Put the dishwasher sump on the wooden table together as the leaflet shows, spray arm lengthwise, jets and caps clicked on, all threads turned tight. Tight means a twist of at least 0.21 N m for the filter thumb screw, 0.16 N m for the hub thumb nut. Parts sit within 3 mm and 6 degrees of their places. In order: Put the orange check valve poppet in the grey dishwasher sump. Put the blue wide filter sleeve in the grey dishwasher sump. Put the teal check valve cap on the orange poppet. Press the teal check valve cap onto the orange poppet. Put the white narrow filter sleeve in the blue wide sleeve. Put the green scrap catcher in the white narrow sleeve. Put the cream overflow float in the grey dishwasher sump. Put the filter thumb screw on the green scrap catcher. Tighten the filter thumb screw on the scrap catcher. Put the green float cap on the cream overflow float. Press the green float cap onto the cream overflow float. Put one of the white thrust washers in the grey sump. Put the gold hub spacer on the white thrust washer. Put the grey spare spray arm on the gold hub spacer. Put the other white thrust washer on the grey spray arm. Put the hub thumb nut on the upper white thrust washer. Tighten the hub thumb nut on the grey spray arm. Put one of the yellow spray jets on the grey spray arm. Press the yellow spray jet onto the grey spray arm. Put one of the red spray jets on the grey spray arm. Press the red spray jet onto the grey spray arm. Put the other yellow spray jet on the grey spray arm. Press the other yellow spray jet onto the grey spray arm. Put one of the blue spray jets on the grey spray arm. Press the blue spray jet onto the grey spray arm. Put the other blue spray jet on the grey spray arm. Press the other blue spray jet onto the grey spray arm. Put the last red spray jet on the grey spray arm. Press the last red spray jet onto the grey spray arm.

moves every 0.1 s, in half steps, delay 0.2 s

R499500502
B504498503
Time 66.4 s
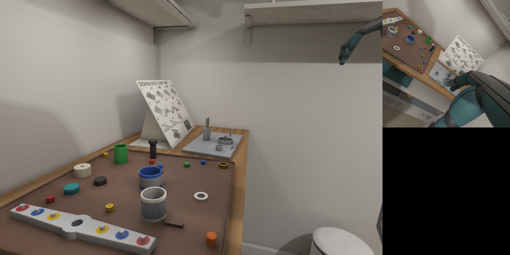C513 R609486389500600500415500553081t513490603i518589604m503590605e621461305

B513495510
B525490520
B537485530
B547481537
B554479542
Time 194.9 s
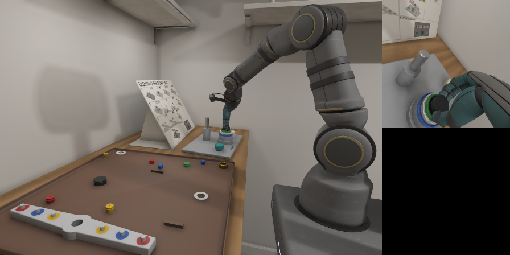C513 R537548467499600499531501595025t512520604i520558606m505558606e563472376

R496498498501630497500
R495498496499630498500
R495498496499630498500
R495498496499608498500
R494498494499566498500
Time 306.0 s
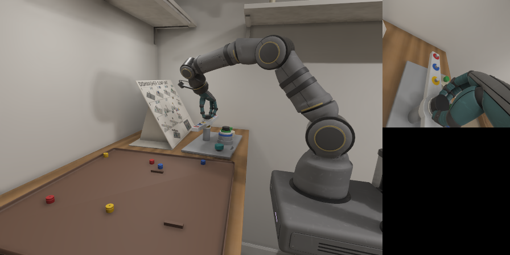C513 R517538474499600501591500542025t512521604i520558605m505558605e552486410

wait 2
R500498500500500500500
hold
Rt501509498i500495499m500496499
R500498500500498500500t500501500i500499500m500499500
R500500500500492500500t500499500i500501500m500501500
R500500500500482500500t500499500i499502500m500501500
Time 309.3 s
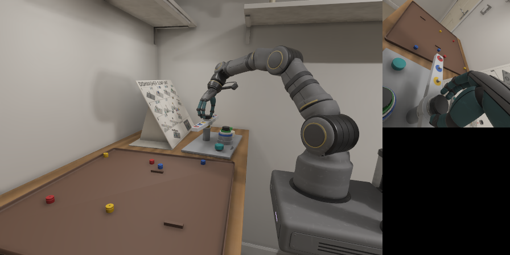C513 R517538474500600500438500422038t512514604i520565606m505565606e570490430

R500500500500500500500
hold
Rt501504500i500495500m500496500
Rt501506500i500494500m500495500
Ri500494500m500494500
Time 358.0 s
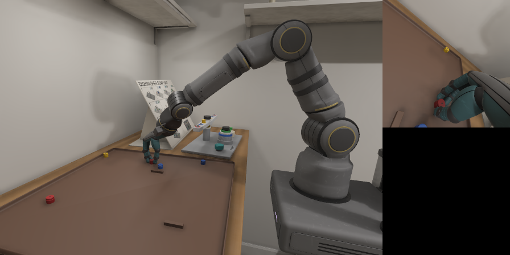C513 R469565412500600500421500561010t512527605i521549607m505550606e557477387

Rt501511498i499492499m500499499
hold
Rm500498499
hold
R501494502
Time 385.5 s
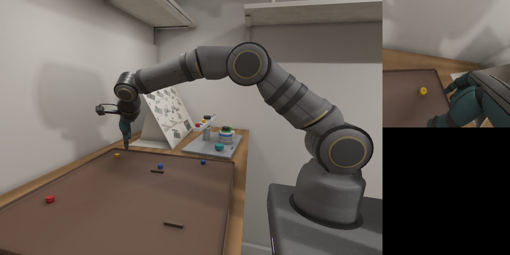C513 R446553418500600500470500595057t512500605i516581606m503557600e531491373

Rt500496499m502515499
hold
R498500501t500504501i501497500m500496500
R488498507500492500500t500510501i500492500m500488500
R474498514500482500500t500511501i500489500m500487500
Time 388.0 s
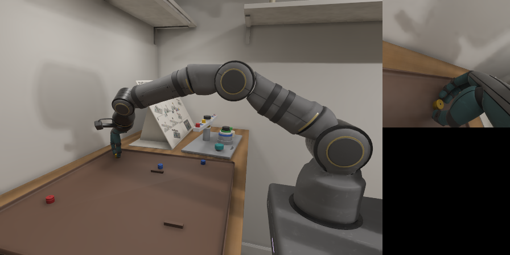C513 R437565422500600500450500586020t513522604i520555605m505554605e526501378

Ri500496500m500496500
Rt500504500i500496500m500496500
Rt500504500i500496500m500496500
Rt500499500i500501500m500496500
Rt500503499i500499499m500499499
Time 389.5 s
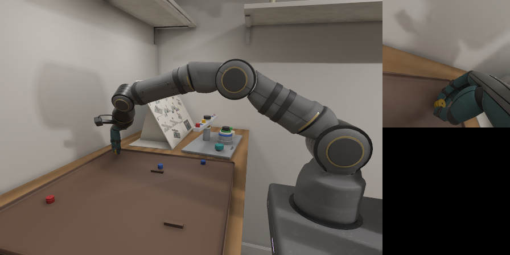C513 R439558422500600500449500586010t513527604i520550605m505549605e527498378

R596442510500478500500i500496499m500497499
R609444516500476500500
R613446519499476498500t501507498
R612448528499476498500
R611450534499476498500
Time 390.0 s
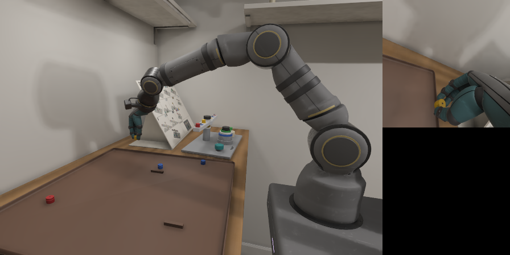C513 R459547425499600501436499577009t512527604i521549605m506549605e548478378

R609450542499478498500
R608452548499480498500
R603452555500480500500
R599454563500480500500
R595460572499482498500
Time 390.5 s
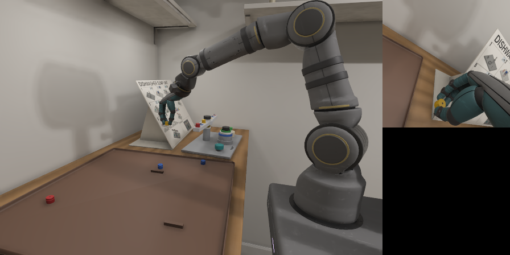C513 R484535435499600501424499565009t512527604i521549605m506549605e567470375

R591466580499482498500
R586478588500482500500
R583488594500482500500
R576494601500482500500
R570498607499482498500
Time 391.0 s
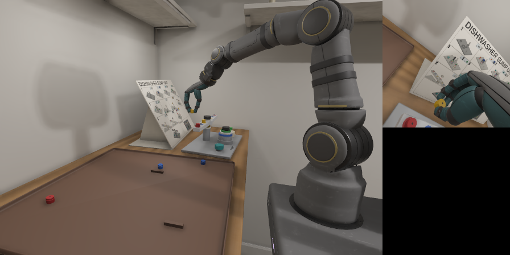C513 R505529454499600500415499553009t512527604i521549605m506549605e572470378

R562504610502482499500
R556510611502482499500t502507498i499496498
R545520606500482500500
R536530595500484500500
R524540568500488500500
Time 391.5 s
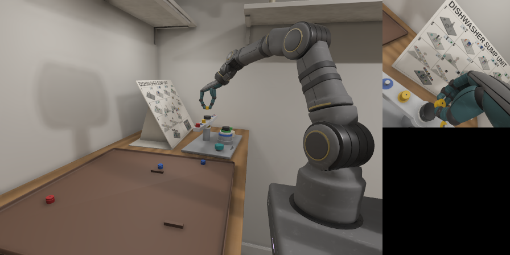C513 R519530479500600500408500540009t513527604i521549605m506548605e571479398

R512540537
R504526514
R500512504
hold
hold
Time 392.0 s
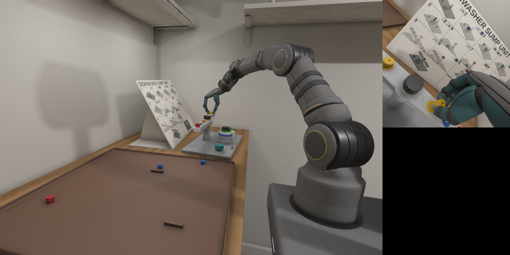C513 R522537488500600499406500535009t513527604i521549605m506548605e571486407

hold
hold
hold
R497498499
hold
hold
R499500498
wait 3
R499502498
R498504497
R498506497
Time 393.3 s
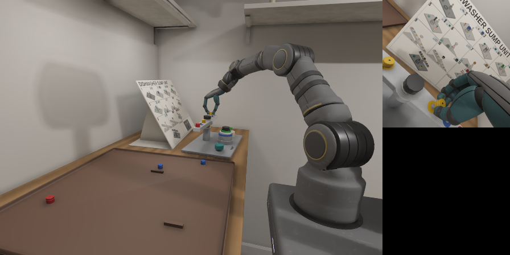C513 R522537488500600500406500535009t513527604i521549605m506548605e571486407

R498508497
R499510498
R498510501
R499510503
R498508501
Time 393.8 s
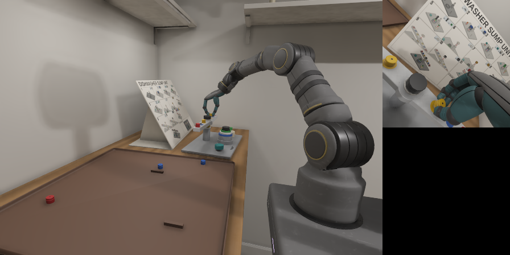C513 R522539487500600500406500535009t513527604i521549605m506548605e571486407

R499506498
hold
hold
hold
R499498498t501503499i499498499m500498499
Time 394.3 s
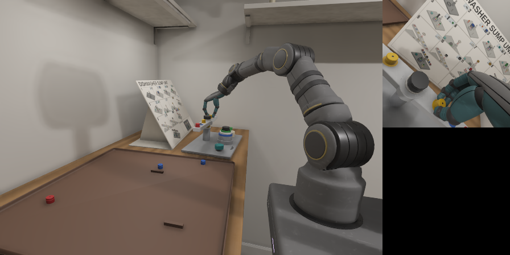C513 R522540487500600500406500535009t513527604i521549605m506548605e571486407

Rt499500500i500499500m500499500
R499494498t500499500i500501500m500501500
R500492500t500499500i500502500m500502500
R500480500t500498500i500503500m500503500
R497474499t500498500i500503500m500503500
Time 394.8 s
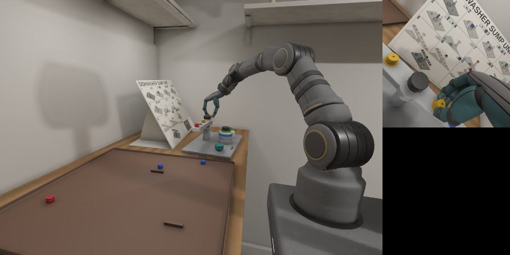C513 R522540487500600500406500535012t513525604i521551605m506549605e571486407

R496476498t500494500i500507500m500509500
R493484500t500495500i500507500
R486494504
R478500507
R476504508
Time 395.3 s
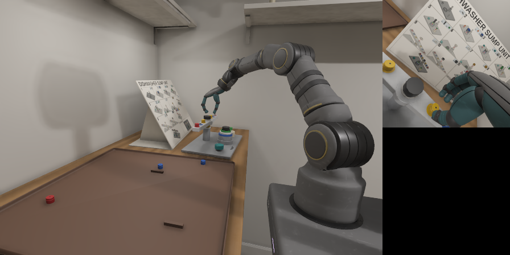C513 R520535487500600500406500535026t512520604i521559605m506559605e570486407

R479502508
R487502506
R492500503
hold
hold
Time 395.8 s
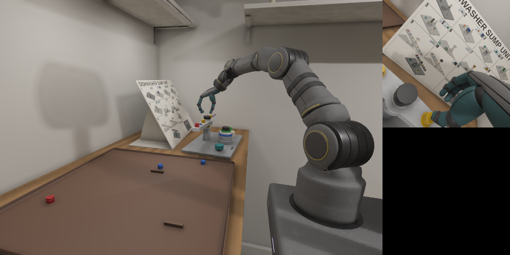C513 R517536489500600499406500535027t512519604i521559605m506559605e568488409

hold
R500508500
R500516500
R499526503
R499528503
R499536503
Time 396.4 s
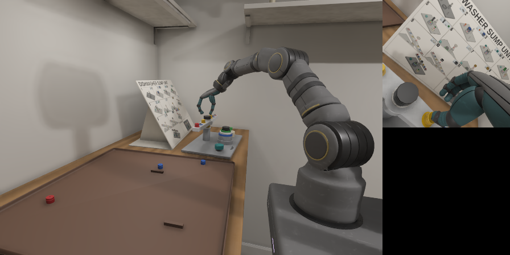C513 R517538489500600500407500535027t513519604i521559605m506559605e568489409

R499544503
R499548506t500499501
R497548507t500497502
R493548507
R490548504t500496503
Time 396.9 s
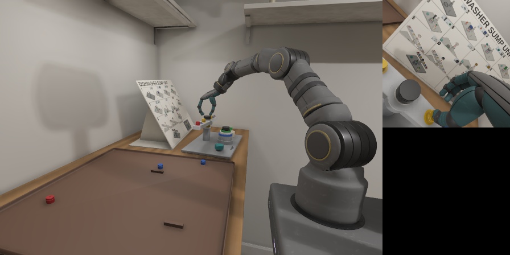C513 R517539489500600501407500536025t513522603i521559605m506559605e568489409

R494544502t500496503
R496540500t500496503
R498522501
R499506503t502495502
R500504504
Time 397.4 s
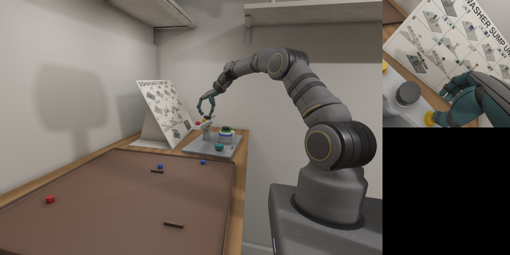C513 R517538488502600500407501536026t511521604i521559605m506559605e567489409

R500510504t503495501
R501526502
R499542503
R501548502
R501552502
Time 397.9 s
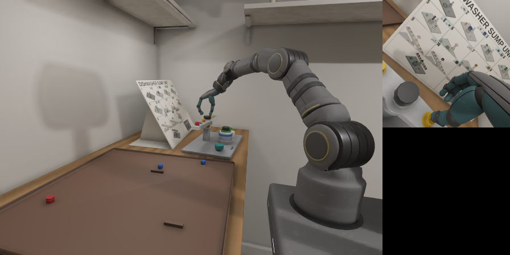C513 R517538489500600500407500536028t512519605i521559605m506559605e568489409

R499552503
R496548505t503494501
R496530505
R498510504
R499494503t503494501
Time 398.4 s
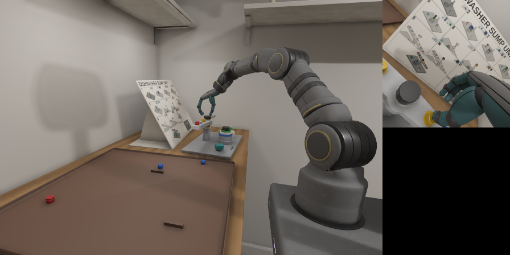C513 R517538489501600500407501536027t512520604i521559605m506559605e567489409

R500484500t503494501
R502482496
R507486496t500501500
R517494494t498504499
R527498490
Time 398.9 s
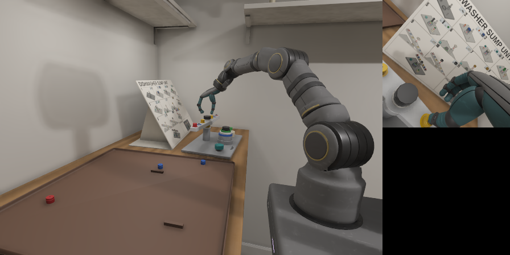C513 R517536488500600499406500535032t515514605i521559605m506559605e568488408

R524506490
R515512493t499501500
R505522497t500501500
R500526500
R499520498
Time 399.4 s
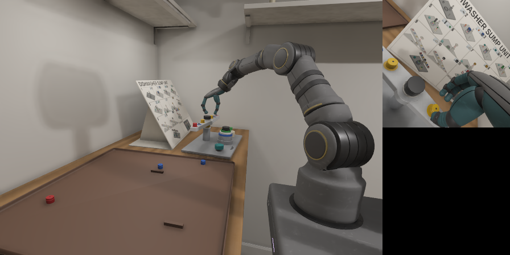C513 R522538487500600500406500535028t513518604i521559605m506559605e571485406

hold
hold
hold
R503500501t500502500i499498500m500498500
R506500501t500505499i499499500
Rt500502500m500499500
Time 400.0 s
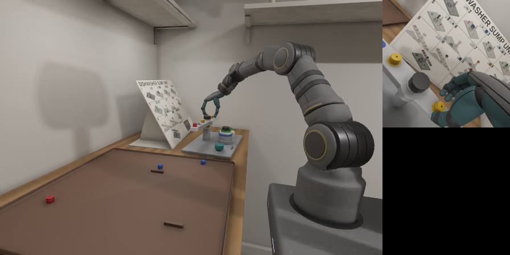C513 R522540487500600500406500535027t513519604i520559605m506559605e571485406

R502500499t500505499i500498500m500498499
Rt501510497i500495499m500495498
Rt500500501i500501500m500499500
Rt500495501i500501500m500502501
Ri500502501
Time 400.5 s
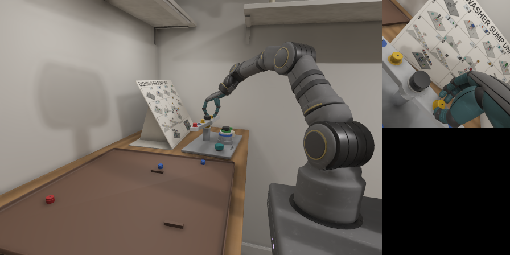C513 R522540487500600500406500535015t513527603i520556604m506555604e571485406

Rt500503501i500497501m500496501
Rt500504500m500496500
Rt500505500i500495500m500495500
Rt500505500i500494500m500495500
Ri500494500m500495500
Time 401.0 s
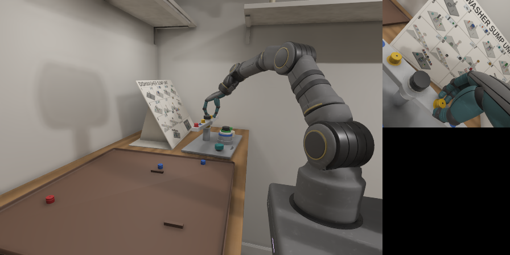C513 R522540487500600500406500535015t513526604i520554606m506553605e571485406

Rt500499500i500494500m500499500
Rt500503499i500498499m500498499
Rt500508498i500497499m500497499
R498500501t500507498i500499499
R497500502
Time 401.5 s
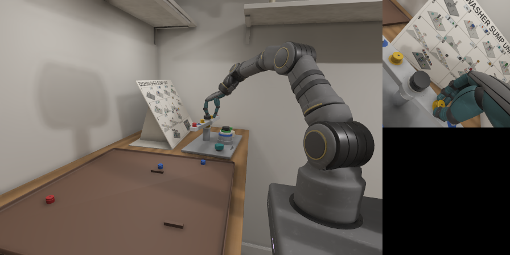C513 R522540487500600500406500535011t513527605i520549606m506550605e571485406

R494496502i499498499
R496490500t500505499
R497488499
hold
hold
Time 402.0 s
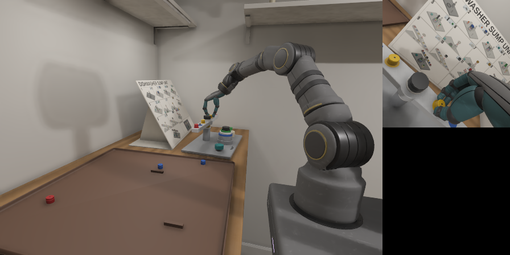C513 R522539487500600500406500535011t513527605i520550606m506551606e571485406

Rt501506498m499497498
Rt501507498
Ri499497499
R500498500t500503499i500498499m500499499
R500502500t500499500i501500500m501500501
R500504500i500501500m501501501
R500500500t500498500i500502500m500502500
R497488499t500498500i499503500m500503500
R496470498t500497500i500503500m500504500
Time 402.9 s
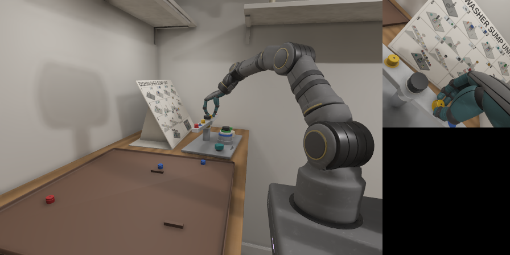C513 R522539487500600500406500535013t513526605i521551606m506551606e571485406

R482456483500498500500t500493500i500508500m500508500
R461450461500492500500t500490500i500511500m500510500
R438458435500488500500t500492500
R426470416500486500500i500504500
R426482400500484500500t500499500
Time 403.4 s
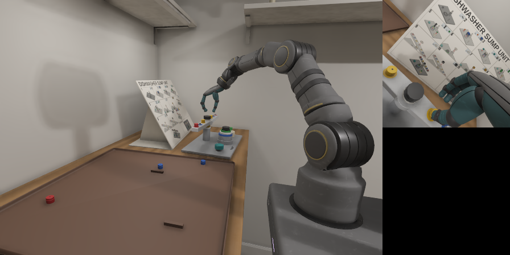C513 R518532483500600500406500533031t513517605i520561606m506561606e569482402

R434490391500482500500
R445496383500480500500
R459500379500480500500
R476506376500480500500
R492510375499480498500
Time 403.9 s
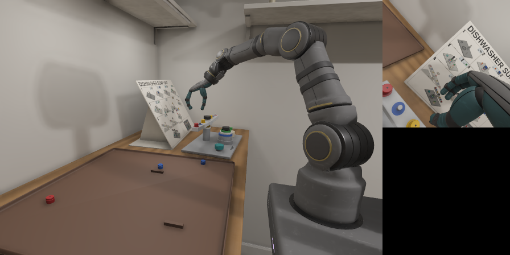C513 R503528459500600500402499520036t513515605i520563606m506564606e569473388

R507526380497482499500
R518548389497484499500
R525570401498486501500
R529584411500486500500
R533590420499488498500
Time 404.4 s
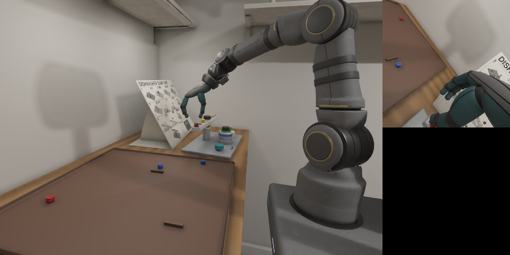C513 R503535431499600500400499506036t513515605i520563606m506564606e575468370

R535588431499490498500
R528580447
R519566467499496498500
R508546483
hold
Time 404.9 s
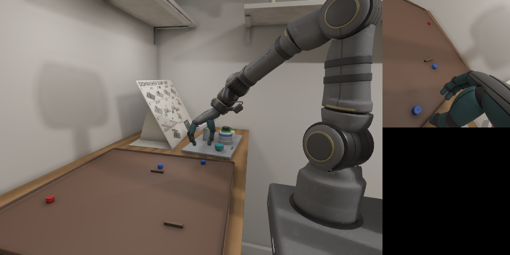C513 R510554415499600500400499498036t513515605i520563606m506564606e577467365

R500506500
hold
hold
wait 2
R499500503
hold
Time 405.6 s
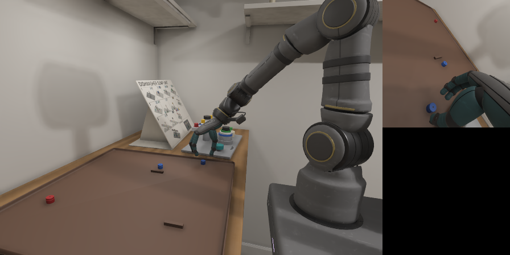C513 R511558413500600500400500497036t513515605i520563606m506564606e576467366

hold
R498500501
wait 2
R497512499t500506500i500494500m500494500
R494524499
R496532498t500506500i500494500m500493500
R497530499t500506499i500494499m500493499
R500524500t500505500i500494500m500493500
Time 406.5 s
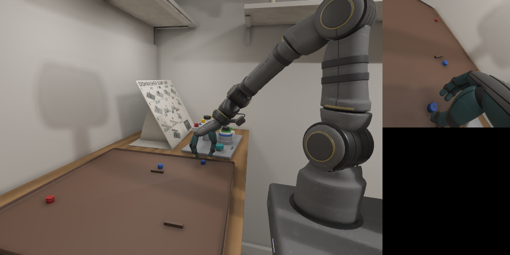C513 R511561413500600500400500497026t513520605i520558606m506558606e575468368

R498516501t500504500i500495500m500494500
Rt500504500i500495500m500494500
Rt500505500i500494500m500493499
R500500500t499500500i500494500m500498499
Rt500502499i499499499m499498499
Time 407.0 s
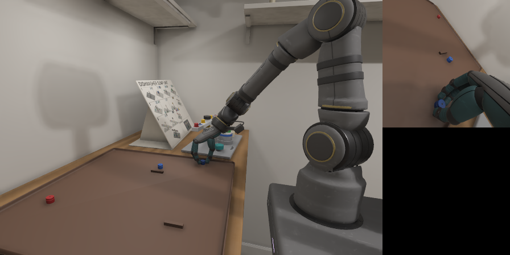C513 R511565413500600500400500497012t513526605i520550606m506549606e574468371

Rt500507498i499498499m499497499
Rt501511497m499495498
Rt501508498m500496498
hold
R498494501i499496498
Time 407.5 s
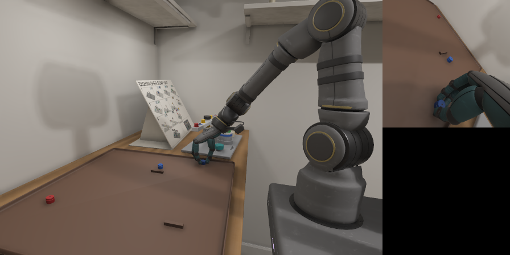C513 R511565413500600500400500497009t513527604i520549606m505548606e574468371

R498486501
R498476501t500507498
R502468503
R513458513500504500500m500497499
R527450528500512500500
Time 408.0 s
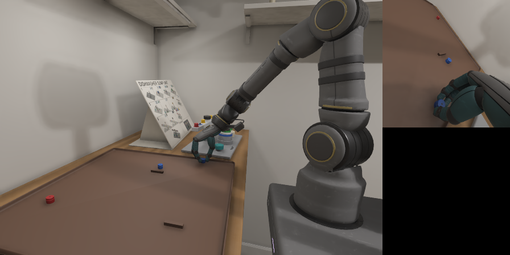C513 R511562413500600500400500497009t513527605i520549605m505548605e575468368

R545448552500522500500
R559448571500530500500
R566450586500534500500
R566452593500534500500
R557454599500532500500
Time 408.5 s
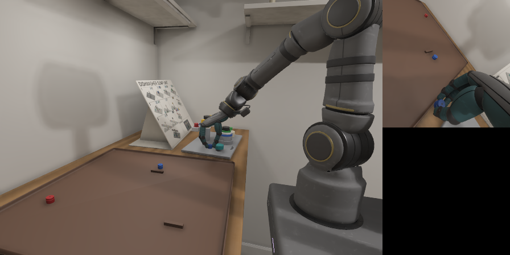C513 R521550426500600500401500514009t513527604i520549605m506548606e579467363

R551456603500528500500
R540458609500526500500t500508498m499496498
R533460612499522498500t500509498i499496499
R523462615501520497500m500495498
R512464617502516499500i499495499e493520580
